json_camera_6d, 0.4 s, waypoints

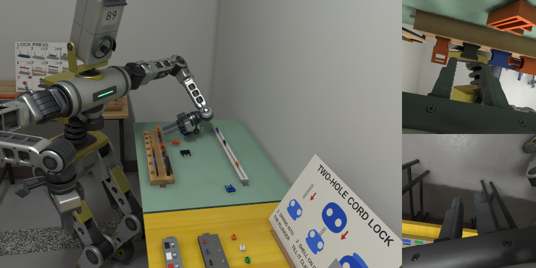R -336 234 876, -7 89 45, -59 -40 70, 17. L -165 -16 1618, -92 39 -3, 22 46 -86, 34. Base. Camera 790, 7 -89 -45
{"right": {"position": [-0.336, 0.234, 0.876], "rotation": [-0.806, 0.213, -0.553, -0.587, -0.404, 0.701], "gripper": 0.017}, "left": {"position": [-0.165, -0.016, 1.618], "rotation": [0.319, 0.801, 0.507, 0.222, 0.457, -0.861], "gripper": 0.034}, "base": [0.000, 0.000, 0.000]}

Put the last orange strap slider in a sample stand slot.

{"right": {"position": [-0.339, 0.293, 0.876], "rotation": [-0.909, 0.123, -0.398, -0.410, -0.436, 0.801], "gripper": 0.017}, "left": {"position": [-0.111, -0.044, 1.598], "rotation": [0.464, 0.592, 0.659, 0.322, 0.580, -0.748], "gripper": 0.034}, "base": [0.000, 0.000, -0.001]}
